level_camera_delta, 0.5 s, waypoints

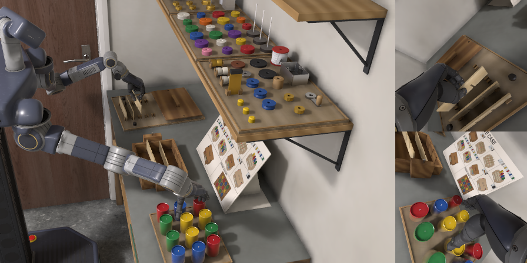R 24 1078 1130, 0 100 0, 55 0 84, 96, tips 15 -12 123, 21 106 124, 4 106 125, -13 107 122, -28 104 102. L -245 1123 1927, 0 100 0, -98 0 -18, 0, tips 17 -42 123, 21 -57 123, 4 -54 122, -10 -40 66, -22 -39 60. Base. Camera 2026, 3 56 83, 100 -5 0

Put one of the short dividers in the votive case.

R500500500t500500500 L510444469500506500500t502486494i500507497m501506497r500500500l501500500 B500500500
